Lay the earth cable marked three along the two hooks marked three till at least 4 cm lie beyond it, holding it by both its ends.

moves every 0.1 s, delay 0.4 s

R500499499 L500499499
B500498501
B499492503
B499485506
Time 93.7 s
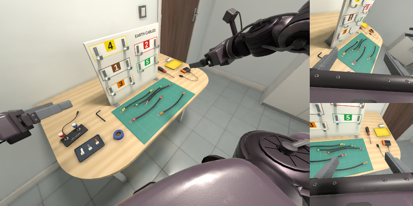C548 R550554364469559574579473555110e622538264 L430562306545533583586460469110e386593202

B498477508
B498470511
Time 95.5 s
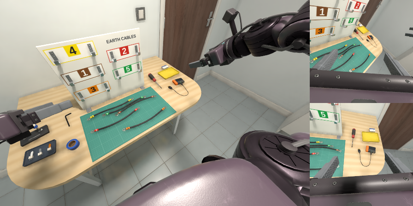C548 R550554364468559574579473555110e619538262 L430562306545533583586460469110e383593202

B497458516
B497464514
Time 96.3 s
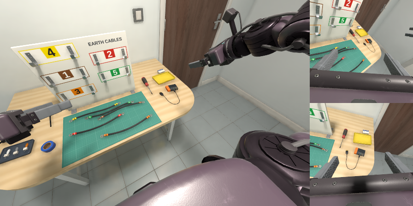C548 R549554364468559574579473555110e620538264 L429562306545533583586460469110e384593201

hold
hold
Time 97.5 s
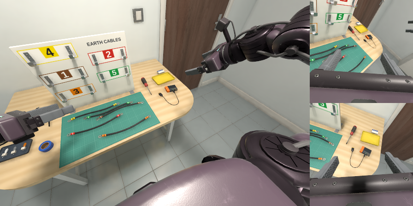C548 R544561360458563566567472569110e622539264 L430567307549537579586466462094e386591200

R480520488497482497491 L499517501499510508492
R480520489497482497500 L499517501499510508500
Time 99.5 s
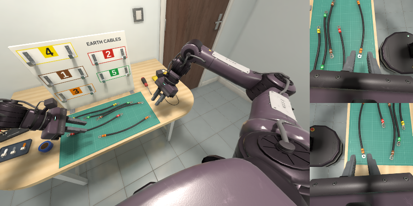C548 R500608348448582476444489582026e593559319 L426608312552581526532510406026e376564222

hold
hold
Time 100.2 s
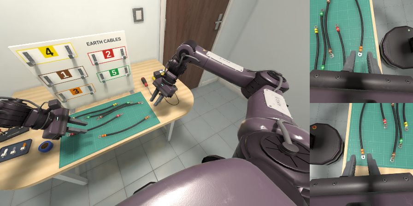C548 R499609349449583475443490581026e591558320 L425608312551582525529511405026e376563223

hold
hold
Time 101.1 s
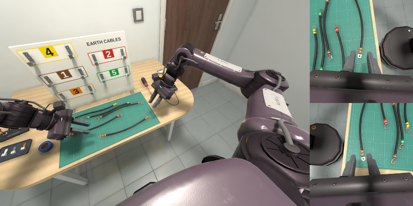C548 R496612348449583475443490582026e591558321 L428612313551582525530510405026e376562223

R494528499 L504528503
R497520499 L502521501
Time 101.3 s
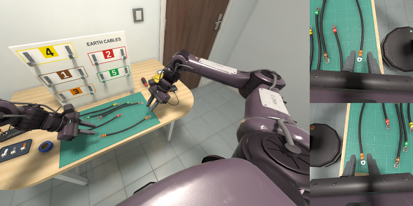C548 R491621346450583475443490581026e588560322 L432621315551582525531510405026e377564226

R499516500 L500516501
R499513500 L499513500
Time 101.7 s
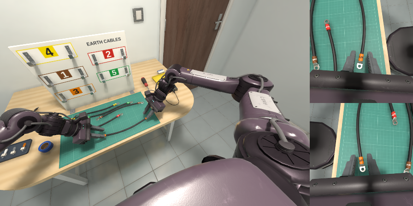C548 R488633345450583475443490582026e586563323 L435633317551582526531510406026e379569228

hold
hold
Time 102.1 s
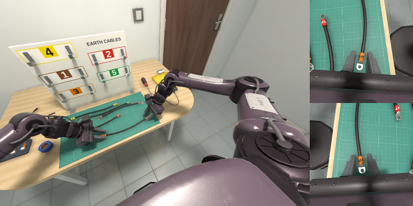C548 R487638346449583476443489582026e585566323 L435638318551582526531510406027e379571229

hold
hold
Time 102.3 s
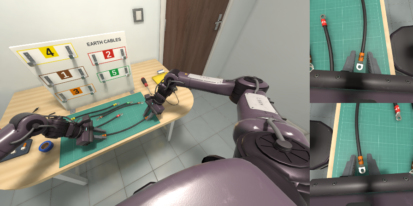C548 R487638346449583476443489582026e584566324 L435638319551582526531510406027e379571229

hold
hold
hold
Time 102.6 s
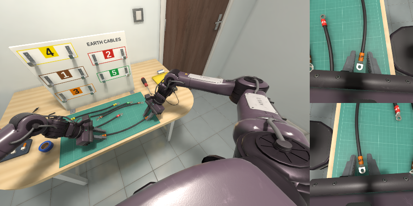C548 R487638346449582475443489582026e585566324 L435638318552582526531510406027e379571229

hold
hold
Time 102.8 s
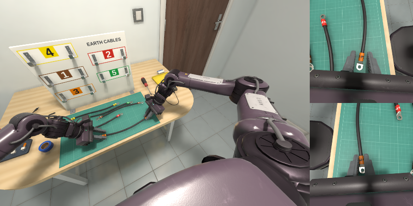C548 R487638346449582475443490582011e584566324 L434638319551582526531510406026e379571229

hold
hold
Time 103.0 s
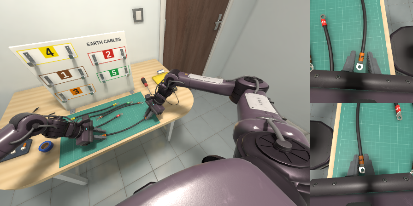C548 R487638346449582475443489582011e584566324 L434638318552582526531510406013e379571230

hold
R498494500 L499494501
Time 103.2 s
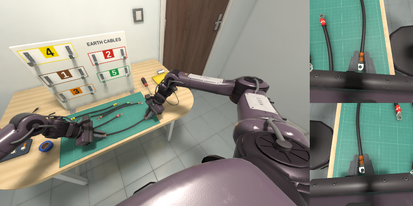C548 R487638346449582475443489582011e584566324 L434638318552582526531510406011e379571229

R495487501501501501500 L496487501501499501500
R489478500506501504500 L490478501506499503500
R481472500511502506500 L482473501512498505500
R469471501513502508500 L470471502515497506500
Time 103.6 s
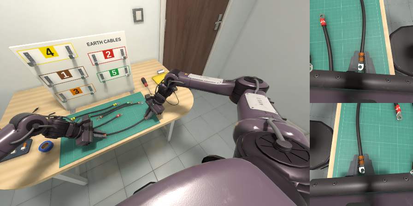C548 R487638346449582475443489582011e584566324 L434638318552582526531510406011e379571229

R459473504514502509500 L460473504515497506500
R453477507513502509500 L454477508514498505500
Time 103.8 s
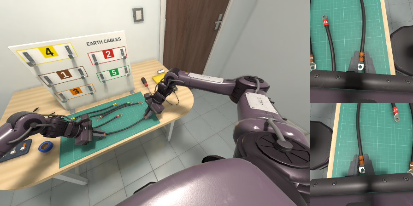C548 R487636346449582476444489582011e585565323 L434636318551582526532511406011e379570228

R452480508512502508500 L452481510514498505500
R451483510512502508500 L452483511514497505500
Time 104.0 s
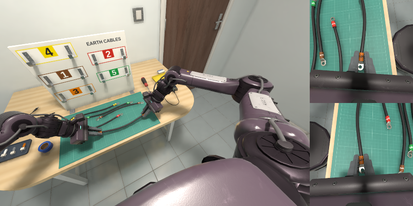C548 R481629346444581486446477581011e586564323 L428629319546581537533523408011e376567219

R451484511513502508500 L453485511513497505500
R452485513513503508500 L452486512513498506500
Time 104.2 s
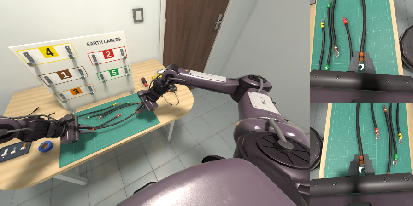C548 R474624348439579493448467579011e584564324 L421624320542579545533532411011e375565216

R452487515512503508500 L452487515514498506500
R453489518512502508500 L453489519514497505500
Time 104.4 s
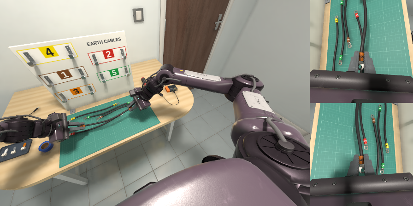C548 R463620350435576501452457576011e580565326 L410620322538575553533543416011e375564211

R455490521513502508500 L456490522514497505500e499496507
R461491524514502509500 L462491524514497506500e499490509
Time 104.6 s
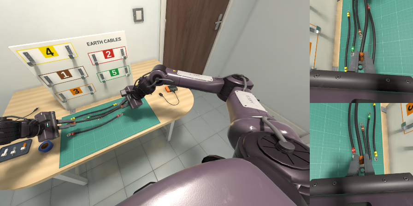C548 R452617352431572509455447572011e573567328 L399617325534571561533552421011e375563207

R470492524513502508500e477500502 L469491524514497506500e498491514
R482495519510502506500e484495502 L481493519511498504500e499495513
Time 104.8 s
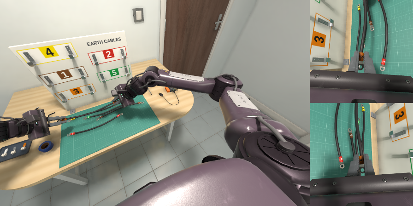C548 R441614356427566517460439568011e566568330 L388614328530566569531562428011e375562205

R491496514507501504500e490496501 L491495513507499503500e499498512
R498498507e495500500 L498497507
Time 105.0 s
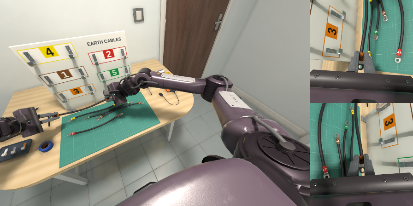C548 R429611362423558526466428561011e556570331 L375612335525557578530572437011e375560207

R501499502501500501500e497500500
hold
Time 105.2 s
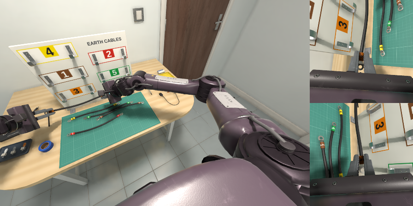C548 R424610366421553531470422555011e554570331 L370610339522552583528578444011e375559208

hold
hold
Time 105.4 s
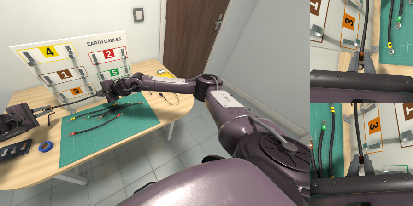C548 R421609369420549535473419551011e552569332 L368610342520548585527581448011e375559210

hold
L502499500
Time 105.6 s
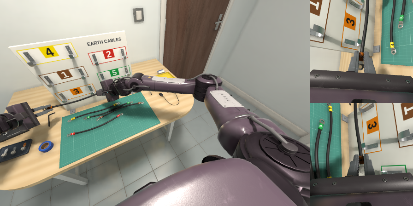C548 R421610370419548535473418551011e552569332 L367609342520547586526582449011e374559210

L503499500
hold
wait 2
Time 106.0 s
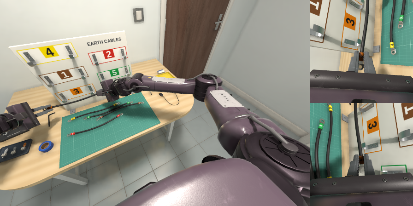C548 R421610370419548535473418551011e552569332 L367610342520548586527582449011e374559210

R498498505e492494502 L499497505
R495497512499500501500e487488503 L495496512
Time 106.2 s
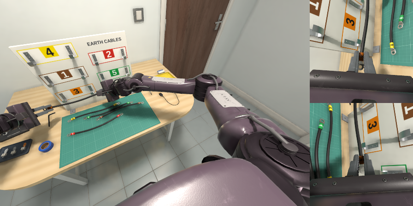C548 R421610370420548535473418551011e552569332 L368610343520548586527582449011e375559210

R490496520e480484503 L491496521501500500500
R488497525e477488501 L488498525
R489503522e478493499 L489504522
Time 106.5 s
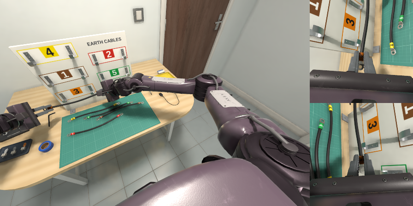C548 R421610370420548535473418551011e551567332 L367609343520548586527582449011e374559211

R493509516e479495499 L493509516500499501500
R497511509 L497512509e504501520
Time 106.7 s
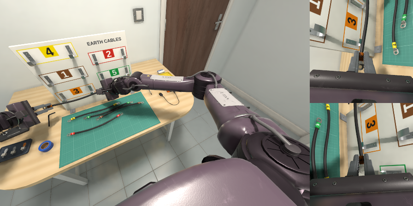C548 R420609373419548535474418551011e550566333 L366609345520547586527582449011e375559213

R500512503 L499512503e503499514
R501512500e492503498 L501510501e503501510
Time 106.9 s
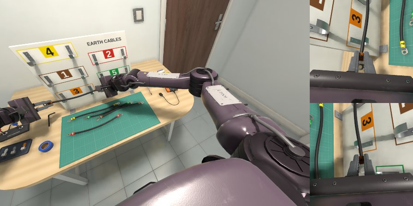C548 R417609379419548535474418551011e545562333 L363609351520547586527582449011e375559219

R501511499e492500499 L502510500e503504508
R501505499 L502506499
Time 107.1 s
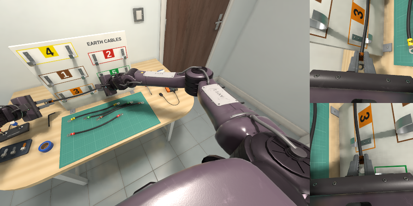C548 R415612383419548535474418551011e540561332 L361612355519547586526582449011e377560225

hold
hold
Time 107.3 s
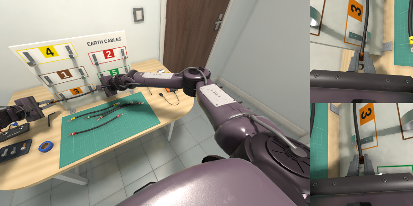C548 R414614384419548535474418551011e540562332 L361614356519547586526582449011e377559226

R501499499500500500512 L501499499500500500512
hold
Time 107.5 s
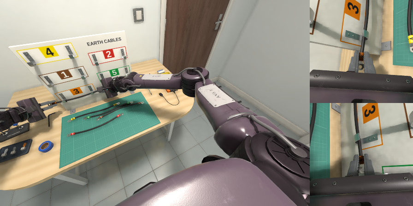C548 R414617384419548535474418551011e539562332 L361616356519547586526582449011e377560227

hold
hold
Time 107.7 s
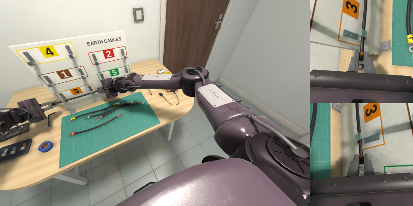C548 R414617384419547535474418551011e539562332 L361617356519547586526582449011e377560227

hold
hold
R502499500 L502499499
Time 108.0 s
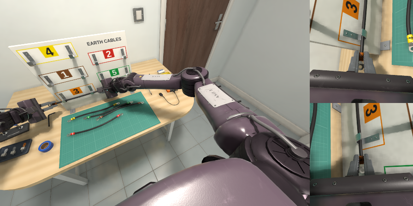C548 R414617384419548535474418551011e539562332 L360617356519547586526582449011e377560227

R505497495 L504497494
R509495487500500500503 L507494486500500500503e496490491
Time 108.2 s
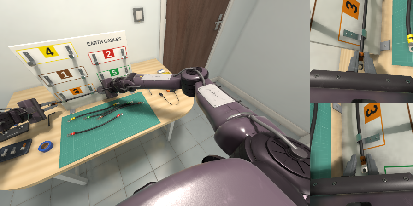C548 R414617383419548535474418551022e539562332 L361617356519547586526582449019e377560227

R515491476 L512489475e494483478
R522487469500500501520 L515486464500500500517e493484467
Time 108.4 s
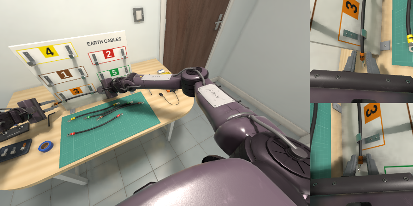C548 R414617383419548535474418551022e539562332 L361617356519547586526582449023e377560227

R528484465 L515485457e495488459
R531483464500500500533 L513483455500500500516e497493456
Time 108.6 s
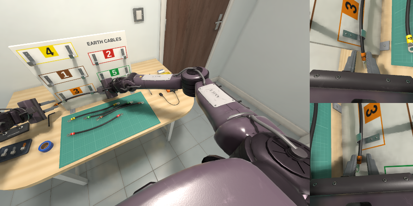C548 R415617383419548535474418551023e540561332 L361617355519547586527582449023e377560226

R531484466 L511483456
R529485471500499500537 L509484460500501500505
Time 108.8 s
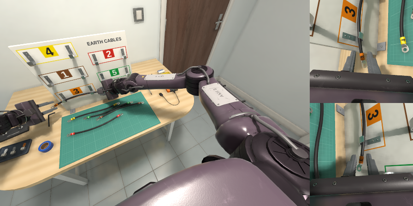C548 R418615378419548535474418551023e545560333 L363615350519547586527582449026e376555220

R522488480 L506488471
R514492487 L504492482
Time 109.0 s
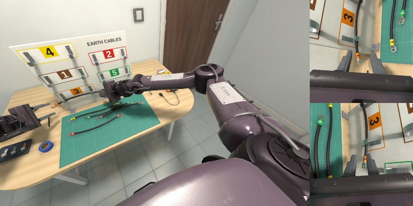C548 R425611368419547535475418551023e557558333 L367611338518547586527582450049e374552205

R507497494 L502496492
hold
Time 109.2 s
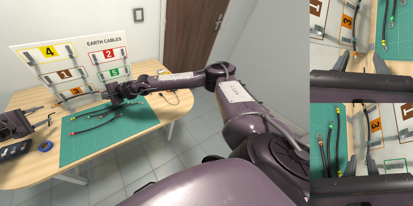C548 R430608363419547535474418551023e561557333 L368608331518547586527582450056e374551199

hold
hold
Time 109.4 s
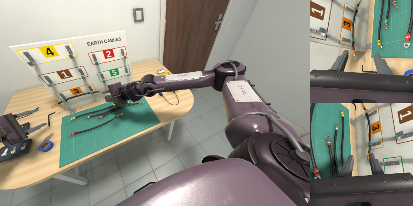C548 R435605358419547535474418551044e566555332 L369605324519547586527582450061e375551192

hold
hold
